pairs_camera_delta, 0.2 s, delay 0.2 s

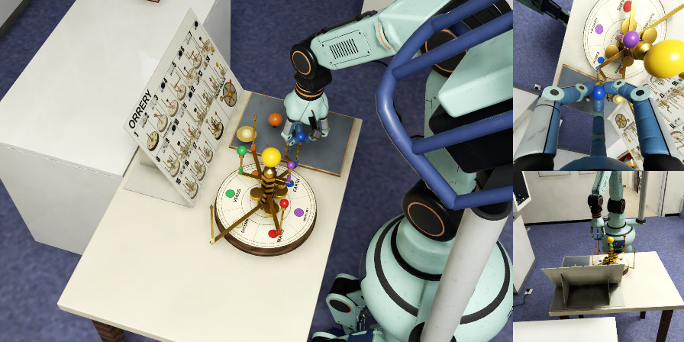R 101 -80 1331, -5 58 82, -94 -31 16, 17, tips 0 -16 145, 14 8 145, -14 8 145. Base. Camera 1265, 4 -57 -82

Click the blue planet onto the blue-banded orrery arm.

position x=+0 y=-1 z=-1 rotation rx=-0.1 ry=+0.1 rz=+0.0 grip=-1 thumb thumb_x=+0 thumb_y=+23 thumb_z=-14 index index_x=-29 index_y=-16 index_z=-22 middle middle_x=+30 middle_y=-17 middle_z=-23
